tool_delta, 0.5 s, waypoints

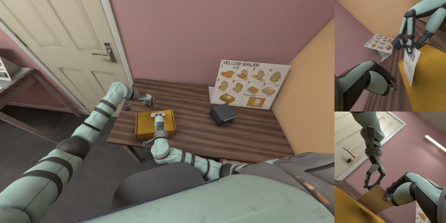R -44 505 332, -9 58 81, 4 -81 58, 0, tips 13 34 104, 19 41 105, 3 44 104. L -93 524 414, 17 98 6, -92 18 -35, 3, tips 13 -31 104, 18 -47 106, 3 -47 105. Base. Head -14 52. Camera 1454, 1 81 58, 100 -1 0

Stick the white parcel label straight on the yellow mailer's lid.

R494465507500500502500t502513495i498492497m501495497 L536473519492499495501t500500500i500500500m500500500 B500500500
